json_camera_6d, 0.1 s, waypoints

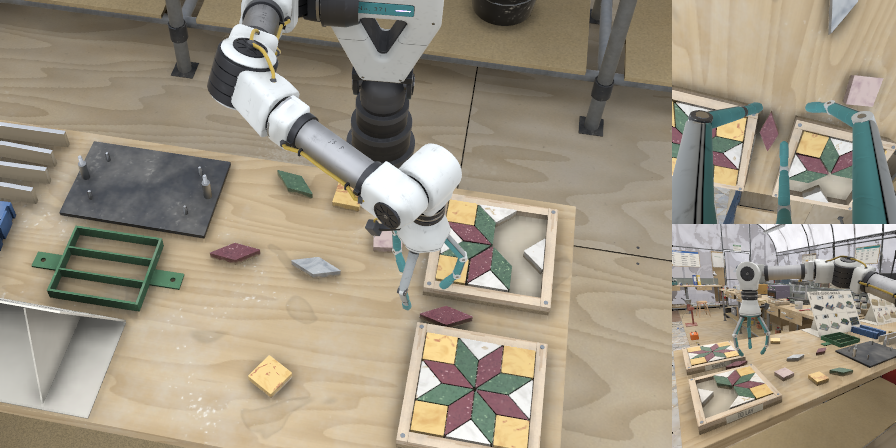R 142 106 1657, 1 61 79, 45 -71 54, 75, tips 0 -44 200, 38 22 200, -38 22 199. Base. Camera 1446, -1 -61 -79
{"arm": {"position": [0.142, 0.106, 1.657], "rotation": [-0.891, -0.354, 0.285, 0.454, -0.707, 0.542], "gripper": 0.075, "thumb": [0.000, -0.044, 0.200], "index": [0.038, 0.022, 0.200], "middle": [-0.038, 0.022, 0.199]}, "base": [0.000, 0.000, 0.000]}

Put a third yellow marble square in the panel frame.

{"arm": {"position": [0.086, 0.132, 1.637], "rotation": [-0.809, -0.459, 0.367, 0.588, -0.643, 0.490], "gripper": 0.075, "thumb": [0.000, -0.044, 0.200], "index": [0.038, 0.022, 0.200], "middle": [-0.038, 0.022, 0.199]}, "base": [0.000, 0.000, 0.000]}
